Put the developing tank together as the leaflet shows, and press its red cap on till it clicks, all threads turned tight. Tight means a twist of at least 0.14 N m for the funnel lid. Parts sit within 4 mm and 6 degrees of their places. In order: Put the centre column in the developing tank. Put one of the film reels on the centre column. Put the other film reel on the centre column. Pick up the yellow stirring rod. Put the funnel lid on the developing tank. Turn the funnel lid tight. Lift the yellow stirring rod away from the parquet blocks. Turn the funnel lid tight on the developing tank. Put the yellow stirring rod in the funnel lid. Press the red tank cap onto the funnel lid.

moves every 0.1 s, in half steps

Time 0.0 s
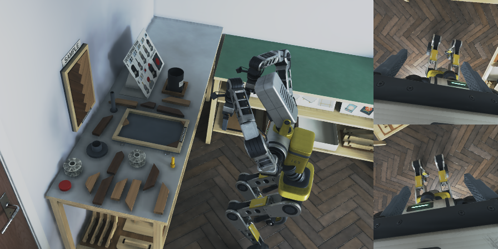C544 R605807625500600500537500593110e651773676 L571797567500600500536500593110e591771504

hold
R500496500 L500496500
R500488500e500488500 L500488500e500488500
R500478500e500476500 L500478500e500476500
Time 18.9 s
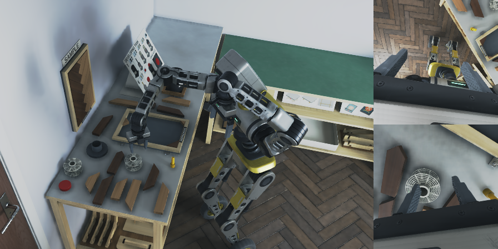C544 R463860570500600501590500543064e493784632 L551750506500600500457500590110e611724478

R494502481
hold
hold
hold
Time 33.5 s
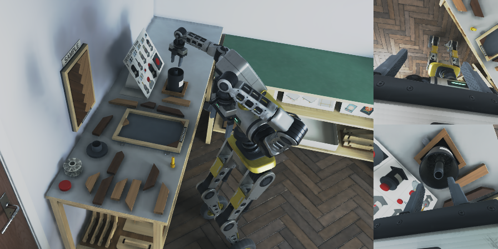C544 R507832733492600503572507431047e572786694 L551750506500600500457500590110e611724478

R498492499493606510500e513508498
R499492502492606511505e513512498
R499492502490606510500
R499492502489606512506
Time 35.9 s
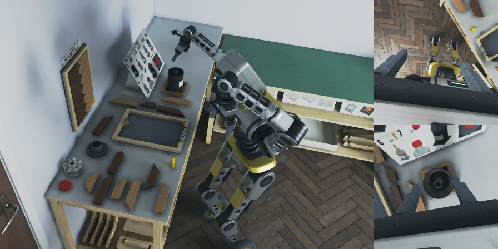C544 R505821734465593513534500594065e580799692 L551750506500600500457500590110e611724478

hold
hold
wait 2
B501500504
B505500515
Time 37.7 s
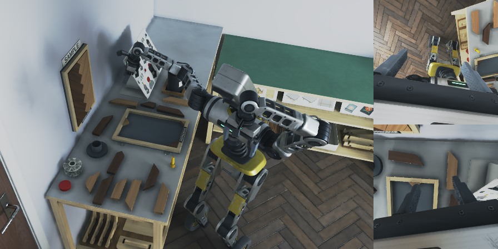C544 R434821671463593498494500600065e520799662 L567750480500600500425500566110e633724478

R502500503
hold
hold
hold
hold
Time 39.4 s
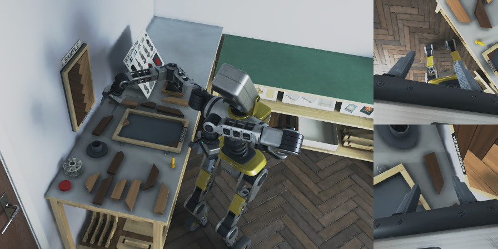C544 R415837621458591503415459532065e500793656 L538796500495600501463497593082e606730470

R463530405530444502500 L446588538499526506500e423520505
R461528403530444499500 L445588536499526506495
R461528403530444499500 L445586536499524506500
R461530403530442499500 L445586536498524504495
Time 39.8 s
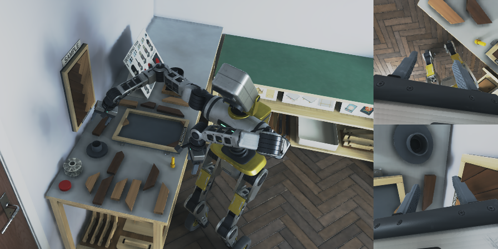C544 R406843600456590505411457485065e484788645 L527814508492600502481497598072e589735471

R461528403531444501500 L445586536498526504500e421540522
R461528403531444501500 L445588536499526506495e423542528
R461528403530444499500 L443586535498524507500
R463528405532444498500 L443586535497524505495
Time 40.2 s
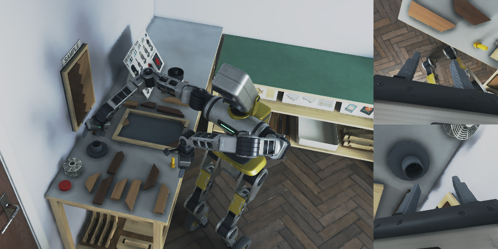C544 R398850579454589507427467441065e471785628 L515833516489599502500497600062e572745476

R461528403533444500500 L443586535497524505500
R461528403533444500500e461500393 L448582534498524504500
R463528405532446498500e472502387 L457566526498520504500e456572512
R465526411532448498500 L468546518498514504500e473562501
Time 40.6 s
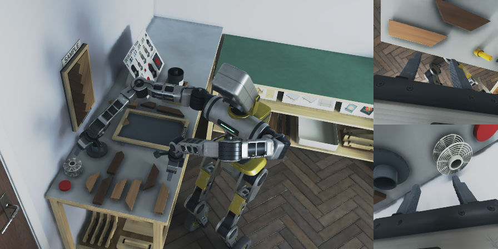C544 R390856559452587509458486410065e463785604 L505850524488599503517499599057e559759482

R470522427526458497500 L483524508e487536500
R479514448517470499500 L494508502498502501497
R490506475508484501500 L500502500498500501497
hold
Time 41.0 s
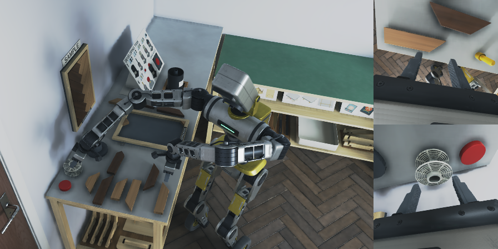C544 R386860547451587510480500402065e462789589 L503853525487599502520500598054e558764482

hold
hold
hold
hold
R487516506500500500489
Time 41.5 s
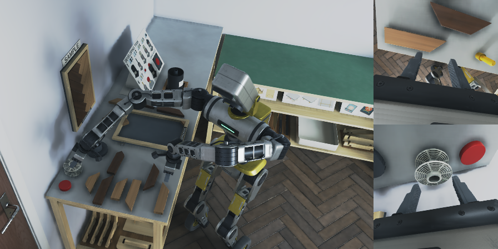C544 R386860547451586510480500402065e462788589 L503853525486599502519500598054e558763482

R475532510500500500488
R475538510
R482530506
R490516503
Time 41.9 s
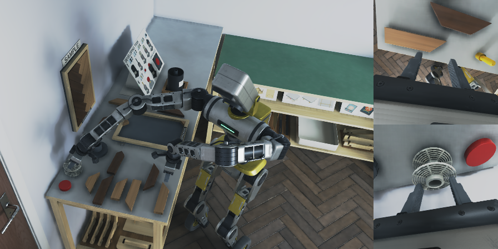C544 R381866549451587510480500402053e462794584 L503853525486599502519500598054e558763482

R496504501500500500473
R500500500
hold
hold
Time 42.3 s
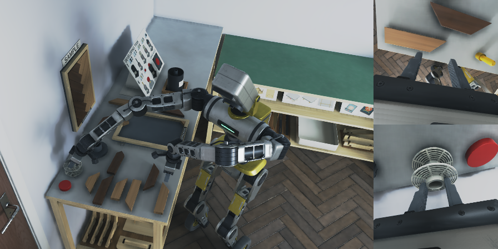C544 R380867549451587510480500402035e462795583 L503853525486599502519500598054e558763482

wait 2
R500494500
R500472500
R503448500500498500500
R521430504500490497500
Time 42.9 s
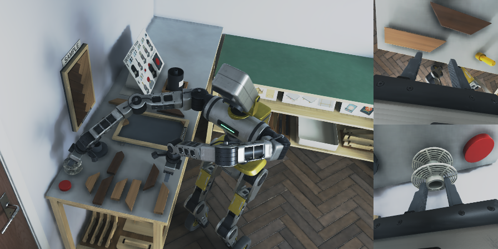C544 R381861549451587510480500402035e462791586 L503853525486599502519500598054e558763482

R546428507502478493500
R573448511501464492500
R592472513503454490500
R602486513503450490500
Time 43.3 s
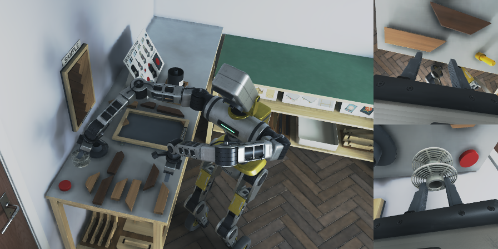C544 R394850551454589499504501400035e463783606 L503853525486599502519500598054e558763482

R605488514501448492500
R605488514499448493500
R605488514498448494500
R604488512498448497500
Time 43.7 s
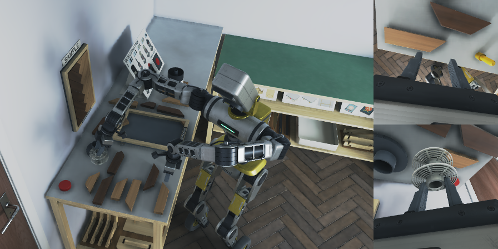C544 R417847554461591483540500409035e470784626 L503853525486599502519500598054e558763482

R604488512497446500500
R605488514496446501500
R605488514494448502500
R604488512494450505500
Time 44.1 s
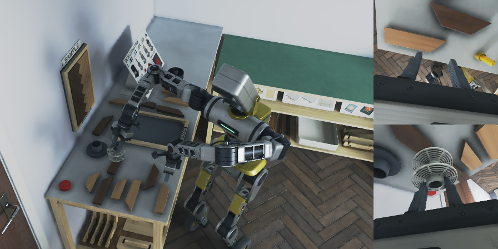C544 R439844557470589467572499430035e481787642 L503853525486599502519500598054e558763482

R598488511495452507500e561524554
R580490511495460507500
R556494506495472504500
R529498505498484501500
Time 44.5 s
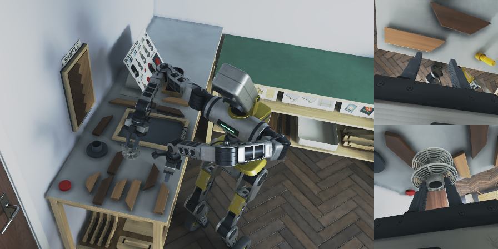C544 R456842559476587456588500453035e492791651 L503853525486599502519500598054e558763482

hold
hold
hold
R500500500
B499500499
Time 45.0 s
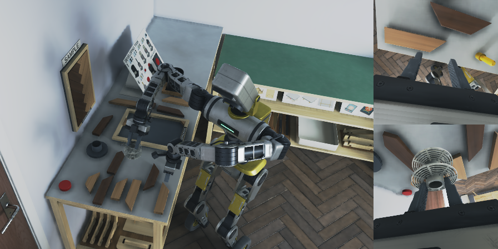C544 R457842559478587455590500456035e493791652 L503853525486599502519500598054e558763482

B495500490
B487500473
L500498503 B477501456
R502498506 L501498504500502500500 B470502443
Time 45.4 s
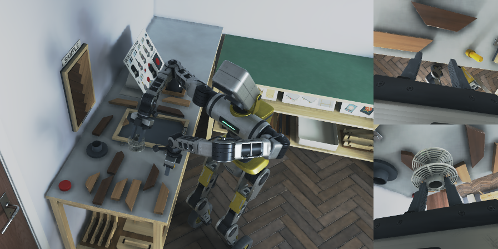C544 R461842576474587458585500447035e503791662 L504853537487599504529500596054e555763488

L501498504 B468502438
R501500501 B469502439
B474501448
B481501462
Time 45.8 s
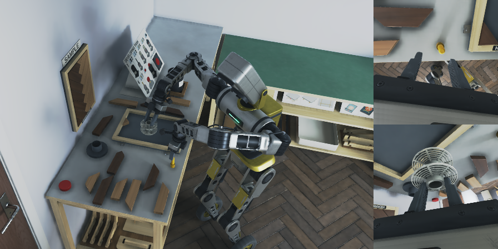C544 R475842606467587463575500434035e532792684 L510853561488599506545500589054e552764503

R498500496 L500500497 B491500481
hold
L498502496
R498500499
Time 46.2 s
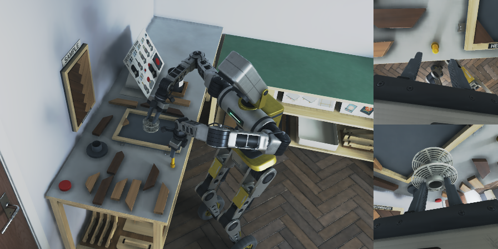C544 R476842608466587463574500433035e537791687 L510853562488599506546500589054e552763506

hold
L500500500500498500500
L500500500
L500500500500500500500
hold
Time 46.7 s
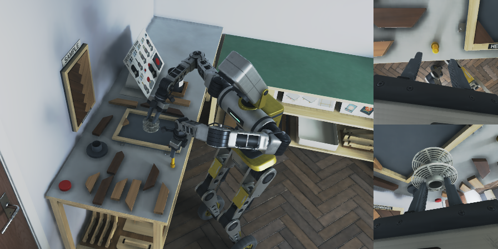C544 R476842608466587463574500433035e536791687 L510853562488599506546500589054e552763506

hold
R505494528
R511488560
R517484586
